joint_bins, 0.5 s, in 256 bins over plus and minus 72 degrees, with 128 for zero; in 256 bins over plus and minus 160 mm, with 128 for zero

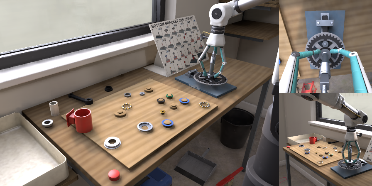R joints 34 84 -60 80 -91 63 -51, 393 -584 69, 0 0 -100, -70 -71 0, 39, tips 0 -27 199, 23 12 199, -22 12 199. Torso joints 503. Base. Camera 1 506 532, 54 -70 -46, -79 -61 0

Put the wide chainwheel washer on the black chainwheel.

127 127 128 126 128 127 133 35 128 128 128 128 128 128 128 128 128 128 128 128 128
